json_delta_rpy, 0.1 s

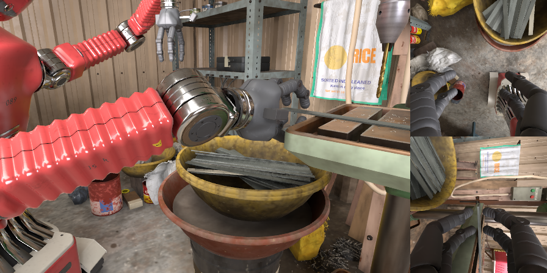R 892 -3 702, 59 79 -15, 9 12 99, 16, tips 18 -17 145, 18 15 144, -18 15 144, -18 -13 145. L 527 383 801, 0 0 -100, 0 -100 0, 85, tips 18 54 147, 18 -48 147, -18 -48 147, -18 48 147. Camera 838 -494 795, -21 93 -29, 98 22 -1

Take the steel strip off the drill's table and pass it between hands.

{"right": {"position": {"x": 0.8, "y": 1.6, "z": -0.5}, "grip": 0.19}, "left": {"grip": 0.55, "thumb": {"thumb_x": 0.0, "thumb_y": -2.8, "thumb_z": 0.0}, "index": {"index_x": 0.0, "index_y": 3.2, "index_z": 0.0}, "middle": {"middle_x": 0.0, "middle_y": 3.2, "middle_z": 0.0}, "ring": {"ring_x": 0.0, "ring_y": -3.2, "ring_z": 0.0}}}
